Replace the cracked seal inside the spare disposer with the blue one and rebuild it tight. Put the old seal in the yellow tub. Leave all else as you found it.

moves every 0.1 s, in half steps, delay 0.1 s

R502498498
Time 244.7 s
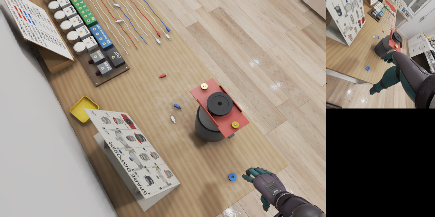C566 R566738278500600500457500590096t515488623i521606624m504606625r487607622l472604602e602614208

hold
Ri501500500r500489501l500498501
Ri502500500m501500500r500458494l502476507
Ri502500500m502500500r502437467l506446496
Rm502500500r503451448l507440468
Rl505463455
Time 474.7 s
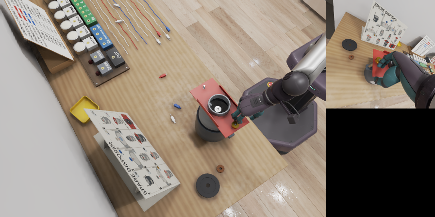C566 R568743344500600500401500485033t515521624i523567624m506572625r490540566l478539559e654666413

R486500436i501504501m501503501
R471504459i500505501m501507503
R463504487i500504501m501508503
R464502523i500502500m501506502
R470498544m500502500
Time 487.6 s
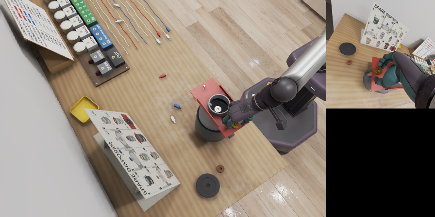C566 R558744340500600500401500484035t515521624i523571625m506571625r490540566l479539559e648669407

hold
hold
Rt500504500i500496500m500496500
R500500504i500497500
Rt500504500i500497500m500496500
Rt500504500i500497500m500496500
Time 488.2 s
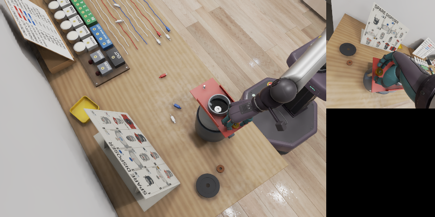C566 R558744340500600500401500484030t515524624i523569625m506569625r490540566l479539559e648670406

Ri500497500m500496500
Rt500503500i500497500m500496500
Rt499499500i500497500m500496500
R500498502500504500500i500497500m500501500
R502498502500520500500i500496500
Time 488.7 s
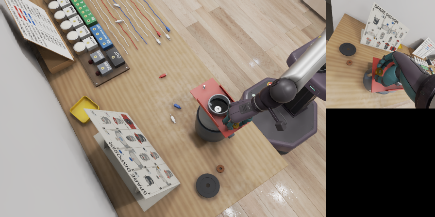C566 R558744340500600500401500484023t515526624i523564625m506564625r490540566l479539559e647670406

R502498502500538500500i500496500
R502498502500554500500t500501500i500501500
R502498502500560500500t501512497i499496498m500495498r500500499l500500499
R502498504500562500500t502523493i498491496m500489496r500500497l500500497
R502498504500562500500t503526491i498487496m500486495
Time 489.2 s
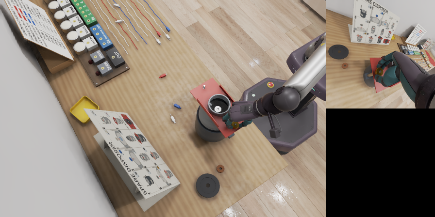C566 R558744340500600500401500515020t514529624i524562625m506566625r490540565l479539559e648671401

R500498504500564500500t504521493i498490497m500488496r500500497l501500497
R499498506502564500500t506523492i498488496m499486495r500500497
R501498506502564500500t509527490i497488496m499485494l501501498
R501498506500560500500t511528489i497487495m499484493r499500497l500500498
R503498506500544500500t512528489l500500498
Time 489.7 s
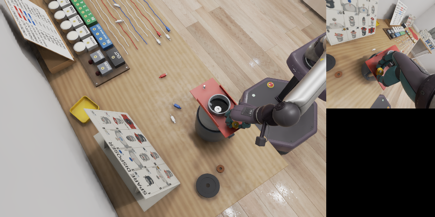C566 R558744340500600500417500556018t509530623i524561625m506565625r491540561l479540555e645677390

Rt513529489r500501497l500500498
Rt515528489l500501498
hold
R502498504t516528489i497486495r499501498l500501499
hold
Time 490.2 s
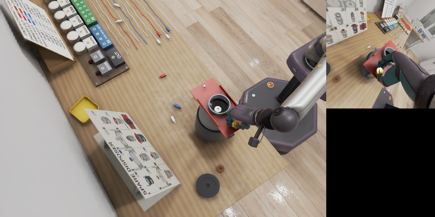C566 R558744340499600500426500567017t508530623i524561625m507564625r490541557l479540552e644680386

Rt517529488r500501499l500501499
hold
Rt509515496i498492498m499492497
Rt499500500i500499500m500499500l500499501
R502488504t499498500i500502500m500502500r499500500
R502468504t500496500i500504500m500504500
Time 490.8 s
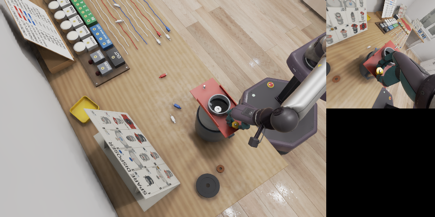C566 R558744340500600500426500567020t509529624i525562625m507565625r490542556l478541551e644681386

R499452508500498500500t502490500i500511500m500510500r500499502l501500502
R492442517500494500500t504484501i499517500m500515500r500499504l500500503
R483450539500488500500t504488501i499513500m500511500l500499503
R468462563500480500500t504494501m500505500r500499506l501499505
R458478589500470500500l501499504e504462571
